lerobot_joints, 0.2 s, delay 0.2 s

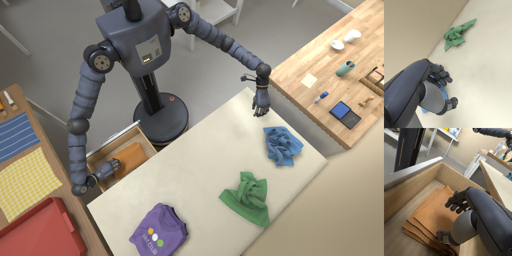R joints 23 52 -19 35 95 -111 -129, 324 -509 735, -21 26 -94, -8 95 29, 53, tips 15 13 124, 21 80 125, 4 80 125, -12 81 121, -27 83 109. L joints 39 43 -24 83 70 -63 -25, 640 305 927, 15 -10 -98, -80 57 -18, 34, tips 15 -23 124, 21 -71 126, 4 -71 125, -13 -72 122, -28 -74 109. Torso joints 701. Base. Camera 780 -290 1839, -29 26 -92, 63 77 2
{"right_j1.pos": 23.1, "right_j2.pos": 51.8, "right_j3.pos": -19.3, "right_j4.pos": 34.6, "right_j5.pos": 95.3, "right_j6.pos": -110.8, "right_j7.pos": -129.0, "right_grip.pos": 55, "right_thumb_x.pos": 14.9, "right_thumb_y.pos": 12.9, "right_thumb_z.pos": 124.1, "right_index_x.pos": 20.9, "right_index_y.pos": 80.5, "right_index_z.pos": 125.4, "right_middle_x.pos": 4.0, "right_middle_y.pos": 80.4, "right_middle_z.pos": 125.1, "right_ring_x.pos": -12.4, "right_ring_y.pos": 80.7, "right_ring_z.pos": 121.5, "right_little_x.pos": -27.2, "right_little_y.pos": 82.8, "right_little_z.pos": 109.5, "left_j1.pos": 39.3, "left_j2.pos": 43.3, "left_j3.pos": -24.0, "left_j4.pos": 82.6, "left_j5.pos": 69.5, "left_j6.pos": -63.1, "left_j7.pos": -24.9, "left_grip.pos": 35, "left_thumb_x.pos": 14.9, "left_thumb_y.pos": -22.6, "left_thumb_z.pos": 124.2, "left_index_x.pos": 21.2, "left_index_y.pos": -71.1, "left_index_z.pos": 125.6, "left_middle_x.pos": 4.1, "left_middle_y.pos": -71.2, "left_middle_z.pos": 125.1, "left_ring_x.pos": -12.6, "left_ring_y.pos": -71.6, "left_ring_z.pos": 121.6, "left_little_x.pos": -27.7, "left_little_y.pos": -73.6, "left_little_z.pos": 109.3, "t1.pos": 701.5, "forward.pos": 0.0, "left.pos": 0.0, "turn_left.pos": 0.0}

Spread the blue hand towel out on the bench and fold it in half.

{"right_j1.pos": 20.6, "right_j2.pos": 53.6, "right_j3.pos": -17.5, "right_j4.pos": 39.0, "right_j5.pos": 97.3, "right_j6.pos": -111.4, "right_j7.pos": -126.2, "right_grip.pos": 55, "right_thumb_x.pos": 14.5, "right_thumb_y.pos": 12.3, "right_thumb_z.pos": 124.7, "right_index_x.pos": 21.0, "right_index_y.pos": 80.7, "right_index_z.pos": 125.6, "right_middle_x.pos": 4.0, "right_middle_y.pos": 80.2, "right_middle_z.pos": 125.0, "right_ring_x.pos": -12.9, "right_ring_y.pos": 81.3, "right_ring_z.pos": 121.5, "right_little_x.pos": -27.5, "right_little_y.pos": 82.3, "right_little_z.pos": 109.4, "left_j1.pos": 39.4, "left_j2.pos": 43.3, "left_j3.pos": -24.1, "left_j4.pos": 82.6, "left_j5.pos": 69.5, "left_j6.pos": -63.1, "left_j7.pos": -24.9, "left_grip.pos": 35, "left_thumb_x.pos": 15.0, "left_thumb_y.pos": -22.6, "left_thumb_z.pos": 124.3, "left_index_x.pos": 21.3, "left_index_y.pos": -71.3, "left_index_z.pos": 125.7, "left_middle_x.pos": 4.1, "left_middle_y.pos": -71.2, "left_middle_z.pos": 125.1, "left_ring_x.pos": -12.6, "left_ring_y.pos": -71.0, "left_ring_z.pos": 121.5, "left_little_x.pos": -27.6, "left_little_y.pos": -72.9, "left_little_z.pos": 109.3, "t1.pos": 701.4, "forward.pos": 0.0, "left.pos": 0.0, "turn_left.pos": 0.0}
